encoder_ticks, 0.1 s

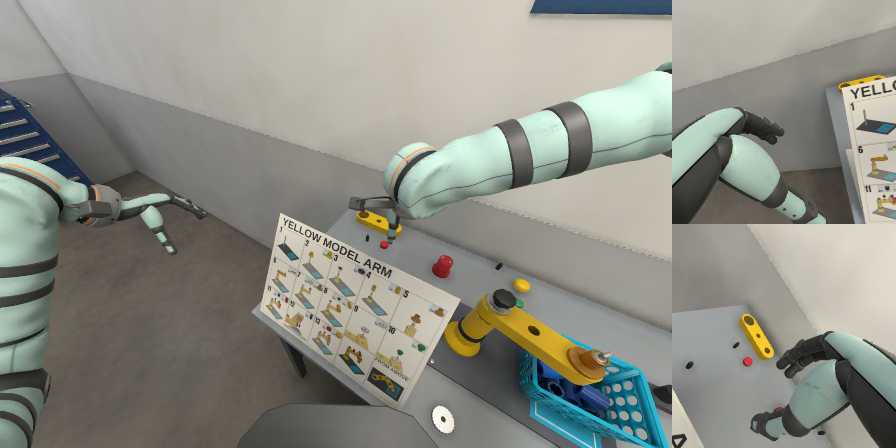R joints 122 55 -105 124 98 -85 135, 446 -103 302, 0 0 -100, 97 -23 -1, 51, tips 13 7 104, 20 71 105, 5 71 105. L joints 23 49 20 123 114 -121 75, 419 309 309, -3 -42 -91, -100 9 0, 81, tips 13 10 103, 18 -89 104, 3 -90 105. Torso joints 298. Base. Head 2 40. Camera 116 3 631, 72 2 -70, 3 -100 0
3435,2674,850,3457,3160,1083,3586,51,13,7,104,20,71,105,5,71,105,2306,2607,2279,3443,3348,671,2902,81,13,10,103,18,-89,104,3,-90,105,298,0,0,2048,2066,2504

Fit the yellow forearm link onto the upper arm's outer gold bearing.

3436,2676,849,3460,3160,1083,3587,51,13,7,104,20,71,105,5,71,105,2306,2609,2278,3446,3349,672,2905,81,13,10,103,18,-89,104,3,-90,105,298,25,48,2089,2066,2504
